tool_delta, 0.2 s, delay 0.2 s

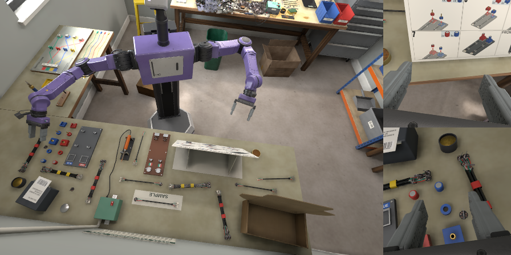R -805 938 420, -20 65 -73, -96 1 27, 58. L 337 877 562, -30 60 -74, -93 0 38, 94. Base. Camera 1057, 5 88 47, 100 -6 0

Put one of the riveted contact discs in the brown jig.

R468526534495495503500 L500500500
